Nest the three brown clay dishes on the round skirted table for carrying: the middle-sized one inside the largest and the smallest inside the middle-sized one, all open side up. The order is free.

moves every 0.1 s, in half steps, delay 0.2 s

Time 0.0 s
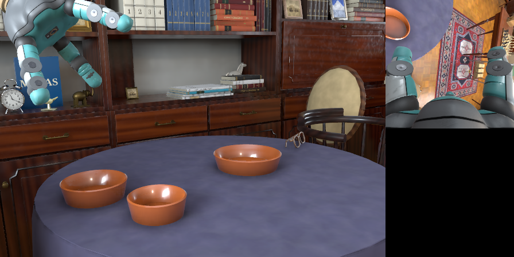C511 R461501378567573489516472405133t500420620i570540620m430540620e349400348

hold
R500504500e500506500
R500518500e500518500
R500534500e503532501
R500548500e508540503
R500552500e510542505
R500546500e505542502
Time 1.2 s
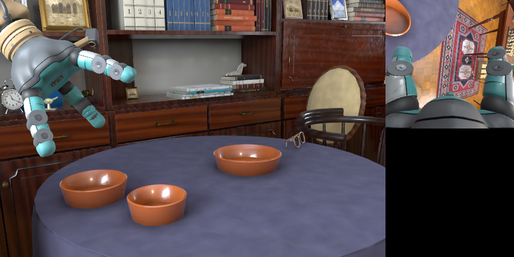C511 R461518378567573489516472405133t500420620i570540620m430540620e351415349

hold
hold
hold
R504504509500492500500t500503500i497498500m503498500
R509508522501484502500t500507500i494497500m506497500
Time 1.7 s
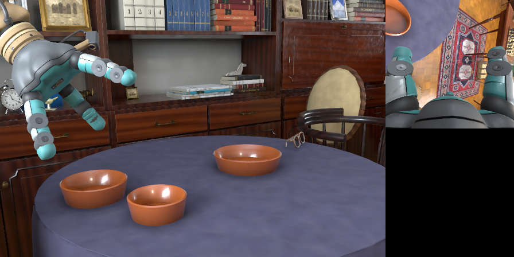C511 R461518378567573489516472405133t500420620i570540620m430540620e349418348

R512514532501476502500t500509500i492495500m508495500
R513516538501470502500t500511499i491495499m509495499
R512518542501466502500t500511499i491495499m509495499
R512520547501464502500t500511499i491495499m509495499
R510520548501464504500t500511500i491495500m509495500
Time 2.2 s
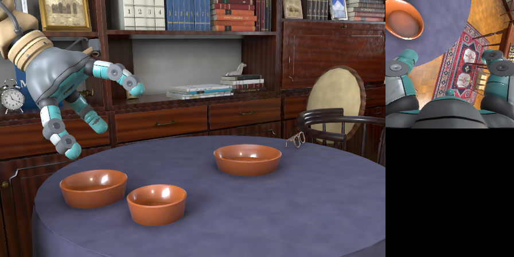C511 R463521386567574502534472410117t500431620i560534620m440534620e354417351

R505522547501462504500t500511500i490494500m510494500
R503522546501462504500t500512500i490494500m510494500
R503520546501462504500t500512500i490494500m510494500
R500522545501462504500t500512500i490494500m510494500
R495522543501462504500t500512500i490494500m510494500
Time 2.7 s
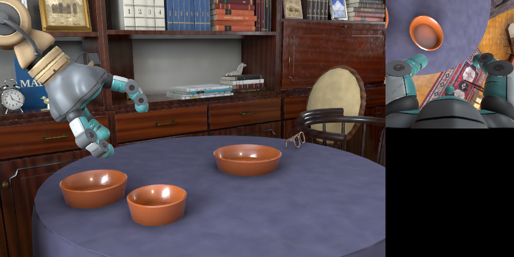C511 R465527399561576525563473427086t500447619i547527620m453527620e364417355

R492522542500464504500t500512500i490494500m510494500
R492522540500464504500t500512500i489494500m511494500
R491522538501462504500t500512500i489494500m511494500
R488522535501462504500t500505500i490494500m510494500
R487522533501462504500t500505500i495497500m505497500
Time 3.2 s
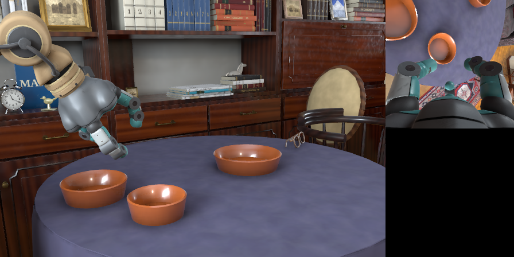C511 R463533410547577543584475452054t500465620i533519620m467519620e375418360

R486522531501462504500t500503500i495497500m505497500
R485522527500462504500t500506497i493496496m507496496
R484522525500464504500t500501500i498499500m502499500
R483522524501464504500
R482524520501462504500t500499501
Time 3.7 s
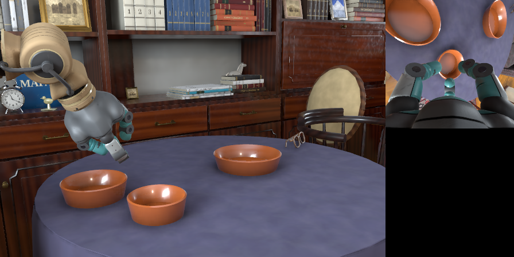C511 R459539418528578556596477484034t500473618i524514619m476514619e386421364

R480524516500462504500
R482522514500462504500
R481522512500462504500
R482522509500464504500
R483522506501464504500
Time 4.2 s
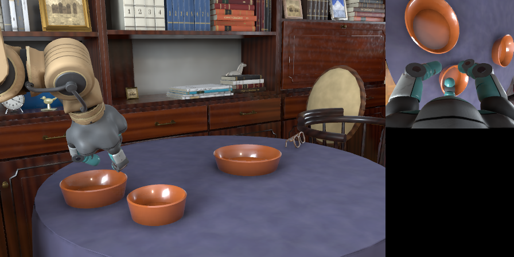C511 R455546423505578562596480518036t500472619i525514620m476514620e397426368

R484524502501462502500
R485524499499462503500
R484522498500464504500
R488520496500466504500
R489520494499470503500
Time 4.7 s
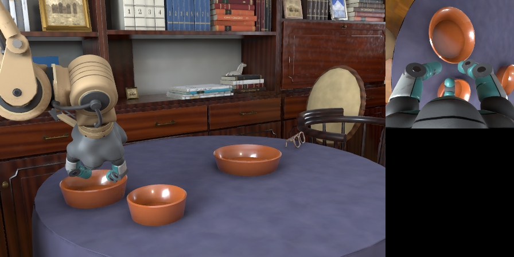C511 R450552424482578560585482549036t500472619i525514620m475514620e406431371

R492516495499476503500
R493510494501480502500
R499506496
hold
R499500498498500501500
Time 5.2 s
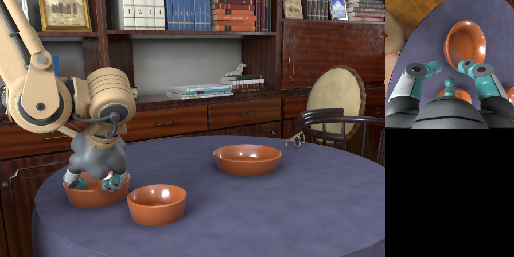C511 R447556423467577554572483568036t500472619i525514620m475514620e413436373

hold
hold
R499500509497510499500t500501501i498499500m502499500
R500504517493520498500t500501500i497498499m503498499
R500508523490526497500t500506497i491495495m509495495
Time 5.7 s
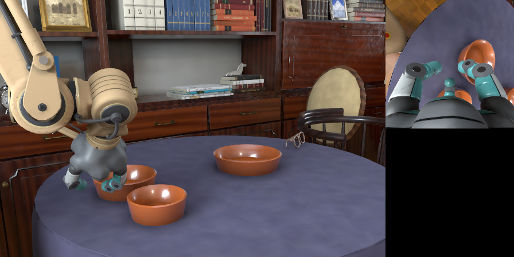C511 R448557423467578554572484567036t500472619i525514620m475514620e413436374

R499512526490530497500t500502499i498499499m502499499
R500522528490530497500t500500501i501500501m499500501
R501532530491526499500
R501538525496518500500t500499501
R500536517497510499500
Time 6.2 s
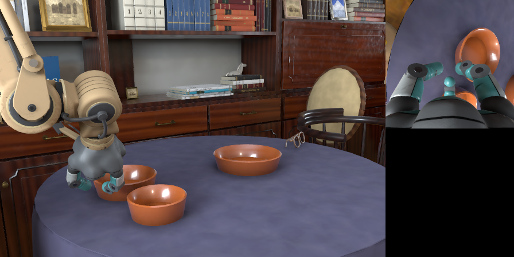C511 R448561430482583553587488548028t500475619i521512619m479512619e411436377

R500528511
R500526506
R501526508
hold
hold
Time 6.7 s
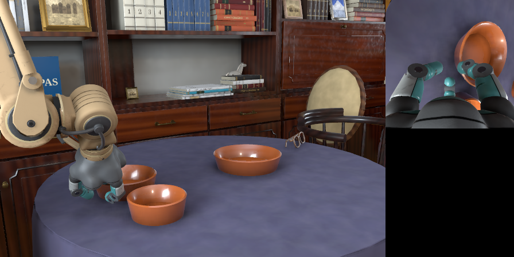C511 R448566432486583555590487542032t500474620i524514618m478513620e414440382

R502506506i498499502
R502488506492500501500i498499503
R504472509492508501500
R505462509494518502500
R507472506496524501500i500500499
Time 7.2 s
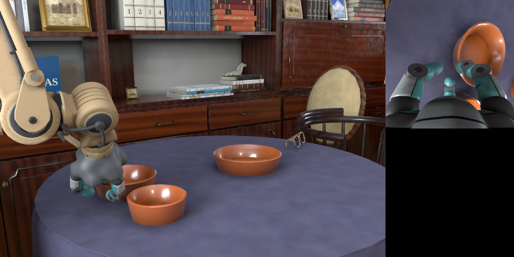C511 R448564433487584553590488542031t500474620i522513620m478513620e413439381

R507488508497526499500
R507498508497524499500
R504500505498518501500
R503500501500510500500
hold
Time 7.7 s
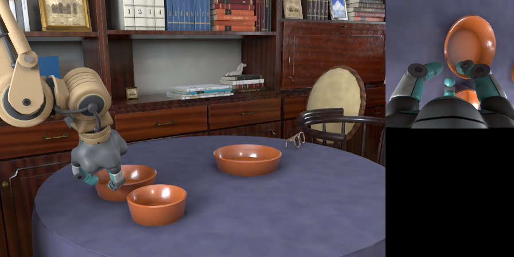C511 R450560435497585552597489522031t500474620i522513620m478513620e407434381

hold
R502514506
R504528509500502500500
R504532511
R504528509
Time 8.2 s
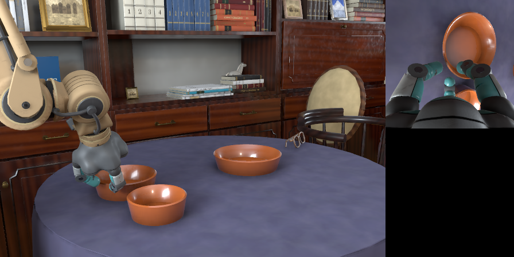C511 R450562436499585553597489519031t500474620i522513620m478513620e407435381

R503524507
R503520507
hold
hold
hold
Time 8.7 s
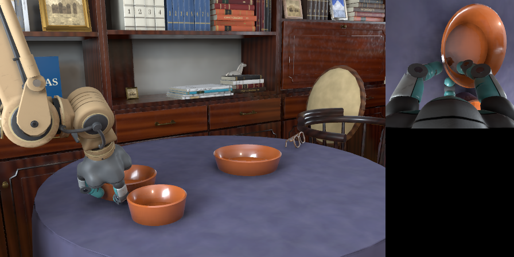C511 R451569439499585553598489519031t500474620i522513620m478513620e413441386

hold
R500500500t500502500i498499500m502499500
Rt500505500i496497500m505497501
Rt500505500m506497502
Rt500505500i494497503m507496502
Rt500505500i494497502m507496500
Rt500505500i493496501m506496499
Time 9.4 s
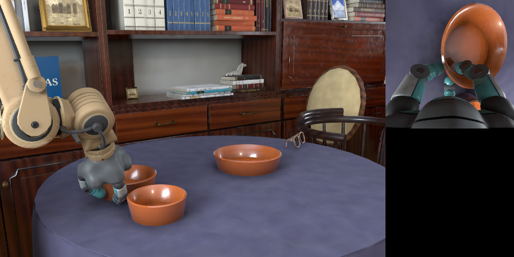C511 R451569439499585552598489519025t500478620i520512620m480511621e413441386

Rm502499499
Rt500500499i495497498
hold
Rt500502499i501500500
Rt500507497i493496496m508495496
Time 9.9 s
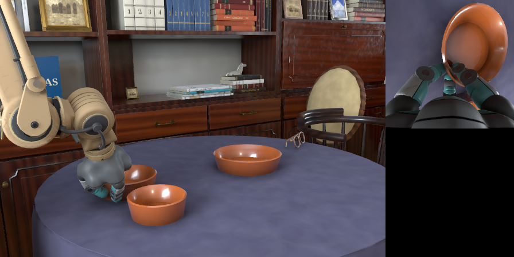C511 R451569439499585552598489519013t500482620i514508622m485509623e413441386

Rt500512493i486492490m515491489
Rt500514490i481489484m520489484
Rt500508495i486492490m512493492
Ri486492489m509495494
Rt500505497i485491489m508496495
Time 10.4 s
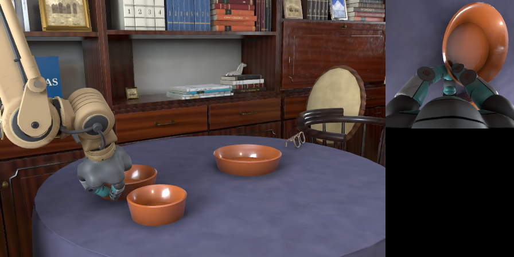C511 R451569439499585552598489519005t500487617i513508622m491505620e413441386

Rm508496495
Rm508497495
Ri484491488m508497495
Rt501505497m508498495
R500496500t501505497m508498495
Rt501505497m508498496
Rt501505497m507499496
Rt501505496i484490487m507499496
Rt501505496m508499495
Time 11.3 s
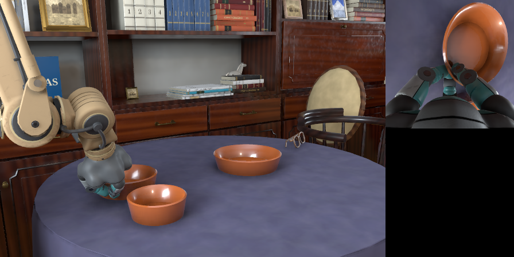C511 R451569439499585552598489519005t500487618i514508622m491505619e413441386

R500492500t501505496m508499495
R501478502502502499500t501505497m508499495
R501462504506502498500t501505498m508500496
R503448507508502499500t502506497i481489485m511498494
R514440514510506498500t502506495i478487481m513498492
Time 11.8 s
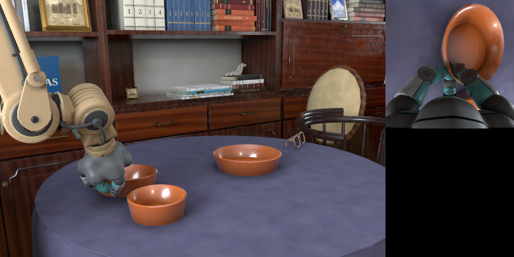C511 R452566439500585553598489518006t500487617i514508622m490506620e412440385

R529434525511512496500t502507494i477486479m514497490
R547442538513520495500t502507495i477487480m514497491
R562458549515526494500t502507495i479487482m513498491
R575474557512530493500t502507495m513498491
R581484561512534493500t502507495i478487481m513499492
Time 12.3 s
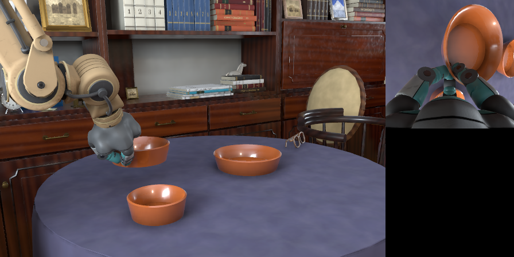C511 R459551446508580559599486506005t500488617i514508622m491505620e403432381

R581492561512534491500t502507495m513499492
R581496559510534492500t502507495m513499492
R582500558510534492500t502506495m513499492
R583502560510534492500t502506495m513499492
R583504560507534491500t503506496m513500493
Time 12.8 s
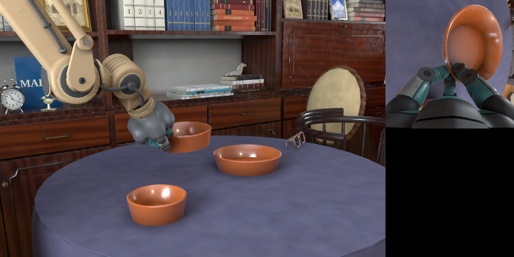C511 R481548462530575559595482475005t500488617i514508622m491505620e407437387

R581504559507534491500t503506496i477487480m513500493
R578504558507534491500t503506496m512500493
R577506556505532490500t503506496m512501493
R570508552505530490500t503506496m511502494
R560508545505526492500t503506496i477486479m510502494
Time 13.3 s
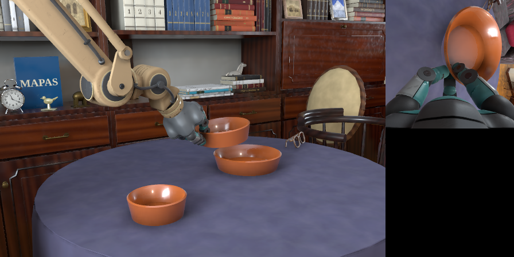C511 R503550479551569550582478446004t500488617i514508622m492505619e413448398

R548506535503520492500t503506496m510503495
R538508526502516493500t503506496m510503495
R524508517502510495500t503505496m510503495
Rt503505496m509503495
R500498500t503505497m509503496
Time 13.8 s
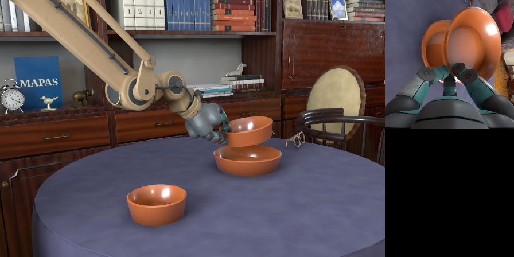C511 R517553489563566540569476431004t500488617i514508622m492505619e418460406

R498496501500500496500t503505497m509503496
R500498500t503505497m509503496
Rt503505497m509503496
R502502499499500503500t503505497m509503496
R507512502492498514500t503505497m509503496
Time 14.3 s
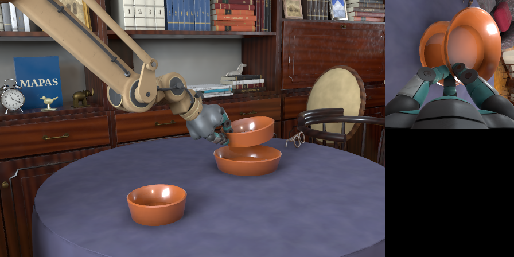C511 R517553490565565540568475431004t500488617i514508622m492505619e418462408

R510520503488496524500t503505496m509503495
R511524502486496531500t503505496m509503496
R510522503484496532500t503505496m509503496
R509522501484496532500t503506497m509503496
R507520502486496529500t503506497m509503496
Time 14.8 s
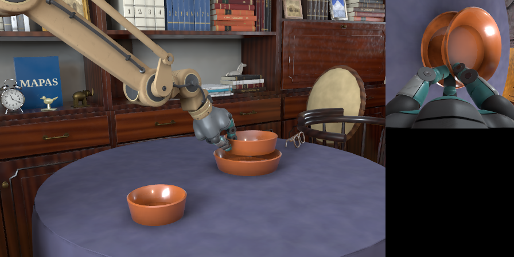C511 R520558490549580534574483434004t500488617i514508622m492505619e421467408

R505516502487496527500t503506497i477486479m509503496
R503512501489496521500t503505496m509503496
R504510499491498516500t503505496i477486478m509503496
R504504499494500511500t503505496i477486479m509503496
R502500499498500505500t503506496m509503496
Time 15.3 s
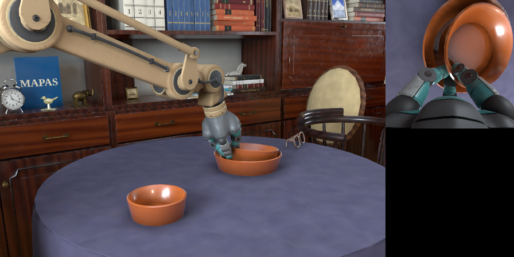C511 R521563491526594524579494439004t500488617i513508622m492505619e427483410

Rt503506496m509503496
Rt503506496m509503496
Rt503506496m509503496
R502500499498500501500t502503498i488492491m504500498
Rt500501500i499500500m499500500
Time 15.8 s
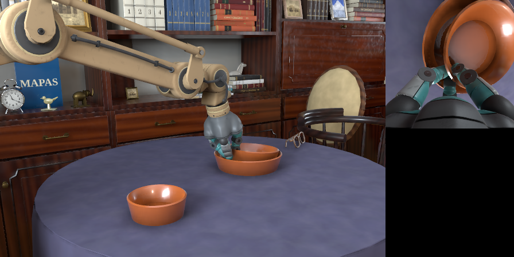C511 R521564491522595522579496439004t500488617i513507622m492505619e428488411

R503500501498502501500t500499500i501500499
R503498501496502501500i503502499m499501501
R503496501t500499499i501501496
R502494499t500498500i503502498m498501501
R502492499t500494500i505503496m495503502
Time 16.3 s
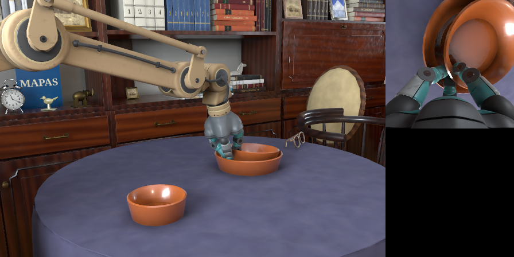C511 R521564491521596520579495439007t500487618i516509622m491505619e429491411

R502490499t500488501i509505498m491505502
R502492499t500487501i507504499m483510498
Rt500493502i505503502m481511496
Ri501501502m481511495
Rm483510497
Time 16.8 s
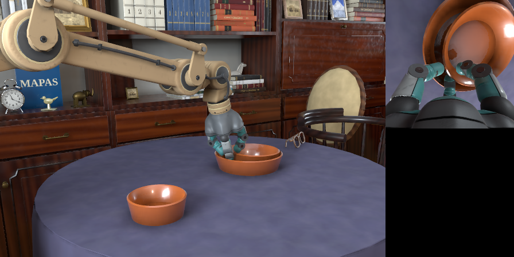C511 R521563491521596520579495439027t500475618i522513618m482510621e429491411

R499502498
R499494498t500501499i497499499m496502503
R497480497500502496500t500506497i492495495m507496502
R487468490503506490500t500510494i487492490m515491497
R472464478504512488500t500511493i486492489m518489492
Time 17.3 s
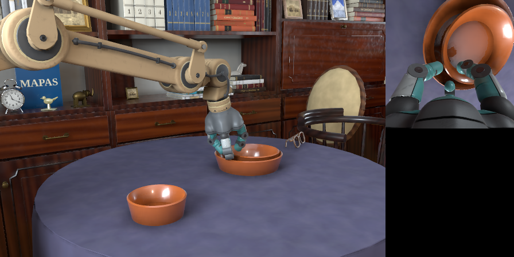C511 R522561491521596519579495439036t500475619i522513619m470517616e429490411

R458468465502520484500t500494503i506504504m495503503
R446476454502526482500i511506507m492504505
R437482449500530483500t500490505m493504506
R433486444500532483500m499501503
R433490442500530483500
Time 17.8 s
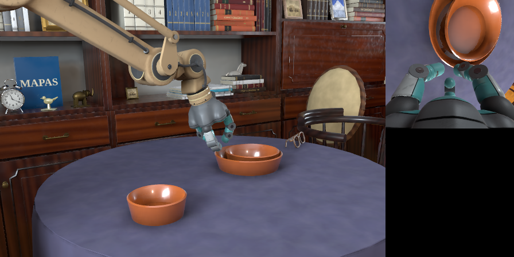C511 R512554482537591517566486426028t500476619i519511617m476514618e420465408

R433494442498530484500
R433496444495532482500
R434496446495532482500
R433496444495532482500
R433498442494532483500
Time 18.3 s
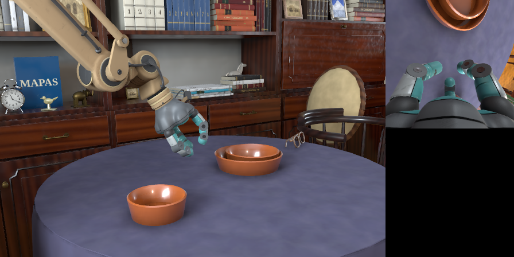C511 R494552467555584503540477411033t500473619i523513619m476514620e408448403

R433500444492532484500
R433500444492534484500
R433502444492534484500
R433504444490532485500
R436506445489530487500
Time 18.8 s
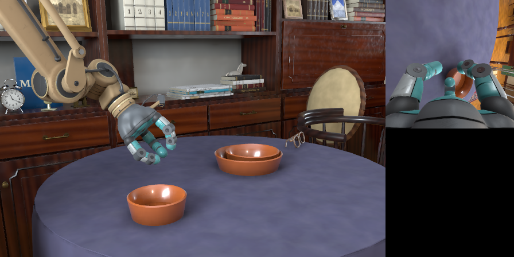C511 R476551451565574482509469405033t500473619i523513619m476514620e399442403

R440508450489528487500
R450512459489526489500
R462516469493520492500
R476516482494514496500
R488508492
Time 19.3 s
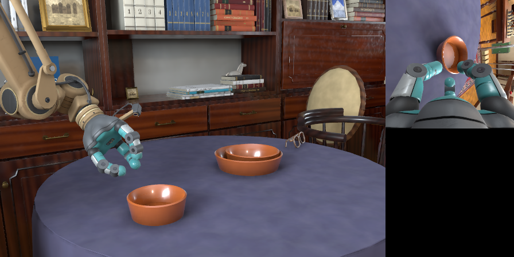C511 R461553437566563460482462409033t500473619i523513619m477514620e394442407

R497502499
hold
hold
hold
R500500500
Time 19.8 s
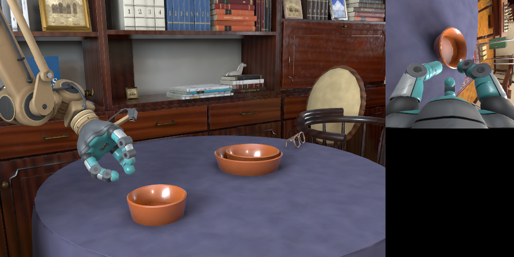C511 R459555435565562456477461411033t500473619i523513619m477514620e394444410

R500502500
hold
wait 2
R509514495
R516528487
R520536484
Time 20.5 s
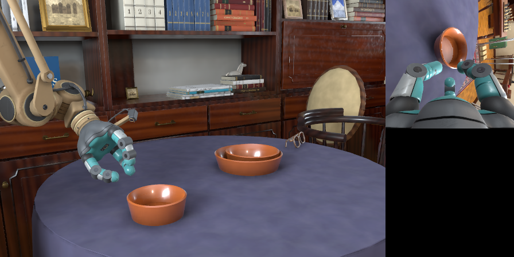C511 R459555435565562456477461411033t500473619i523513619m477514620e394445410

R520538484
R518538486
R516532487
R511524489
R508518493
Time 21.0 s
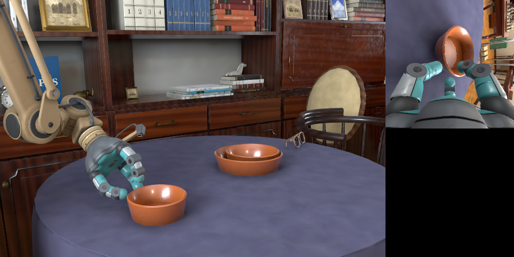C511 R464565432565562456477461411033t500473619i523513619m477514620e400452413

R504510499
R502504499
hold
hold
Rt500501500i499499500
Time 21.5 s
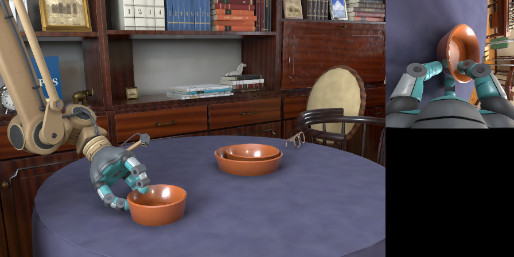C511 R466569431565562456477461411033t500473619i523513619m476514620e403455415

Rt500504500i496498500
hold
Rt500505500i496498500
Rt500505500i495497503
Rt500499500i495497503
R499498498t500499500i493496501
hold
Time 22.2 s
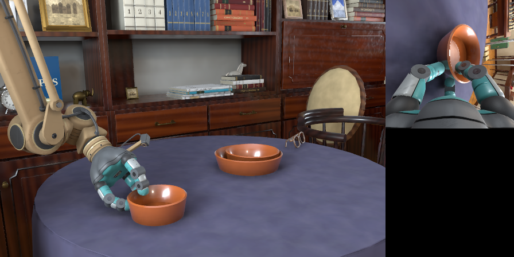C511 R466569431565562456477461411027t500478620i519511622m476514620e403455414

Ri494497498
Rt500501500i498499499
Rt500504498i495497497m505497497
Rt500506497i491495495m508496496
Rt500507496i489493493m510494494
Rt500508495i488493492m511494493
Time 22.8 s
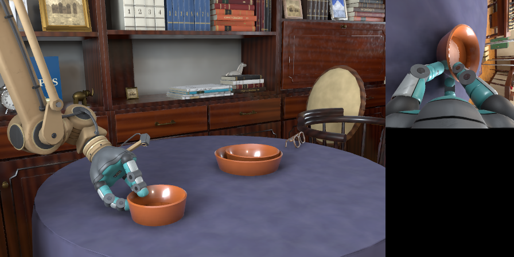C511 R466569430565562456477461411025t500477620i515509623m476514620e403455414

Rt500509495i488493492m512493493
Rt500509495i489494492m512493492
Rt500507496i495497496m509495494
Rt500505497i499499499m506496496
Rm506496496
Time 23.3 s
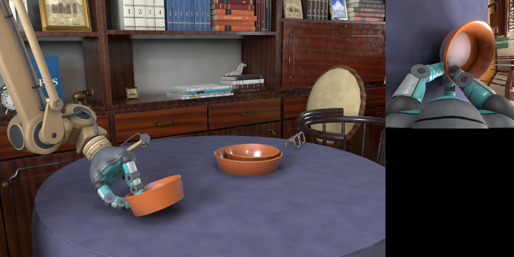C511 R466569430565562456477461411015t500479618i509505619m480512618e403455414

Rm506496496
Rm506495496
Rm505495496
Rm505495496
Rm505495496
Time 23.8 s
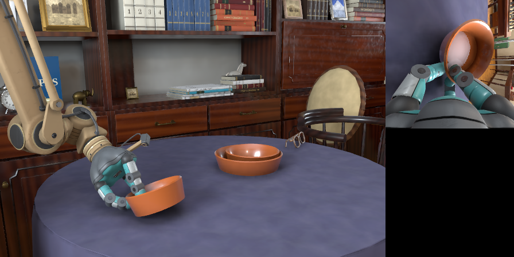C511 R466569430565562456477461411016t500479618i510506620m480512618e403455414

Rm505495496
R500490500t500506497i498498499m505495496
R503476503500498500500i498498499m505494496
R511464511500492500500i497497497m506494495
R521456520499486498500t500505497i492495494m507496496
R534454532499480498500t500505497i489494493m508495495
R547458544499472498500t500506496i489494492m509495494
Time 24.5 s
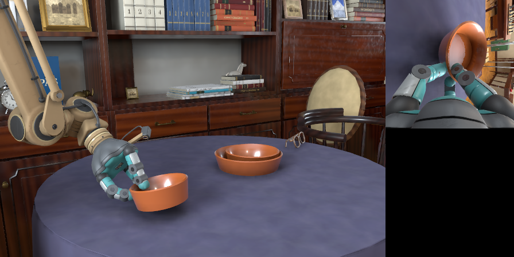C511 R468564432566563459481461410017t500481618i513507622m480512618e402451412

R558466555499466498500m509494493
R562470560499462498500t500506496
R564476561499460498500i492496494
R565480563501460497500
R566484565501460497500
